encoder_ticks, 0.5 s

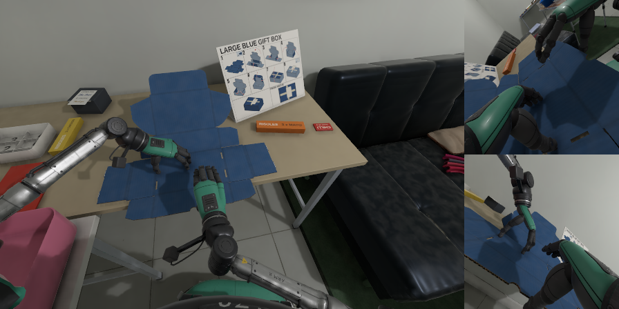R joints 13 16 -69 109 -56 -54 73, 389 112 842, 61 21 -76, 72 25 65, 96, tips 15 -16 121, 21 106 124, 4 106 125, -13 107 122, -28 104 102. L joints 33 50 -36 89 88 -67 -60, 480 235 817, 1 -1 -100, -28 96 -2, 84, tips 15 3 124, 21 -95 126, 3 -96 125, -12 -97 121, -28 -97 106. Torso joints 281. Base. Head 3 45. Camera 116 4 1331, 65 4 -76, 6 -100 -1
2193,2233,1265,3284,1406,1429,2876,96,15,-16,121,21,106,124,4,106,125,-13,107,122,-28,104,102,2421,2623,1643,3057,3048,1291,1363,84,15,3,124,21,-95,126,3,-96,125,-12,-97,121,-28,-97,106,281,0,0,2048,2088,2556

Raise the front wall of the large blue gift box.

2296,2167,1325,3290,1594,1392,2722,92,16,-8,125,21,106,124,4,106,125,-13,107,122,-28,104,102,2419,2617,1638,3047,3047,1292,1359,83,15,1,124,21,-95,126,5,-97,126,-12,-97,121,-27,-96,106,281,0,0,2048,2088,2556
